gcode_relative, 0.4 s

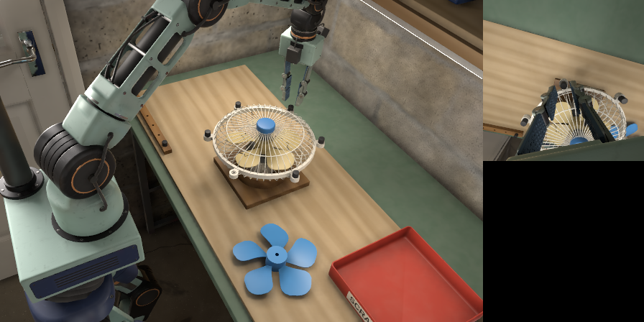R 627 175 196, 0 0 -100, 50 -86 0, 29. Base. Camera 7 -619 913, 36 61 -70, 88 -47 5

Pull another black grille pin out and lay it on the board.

G91 G1 X-0.6 Y-0.3 Z-4.3
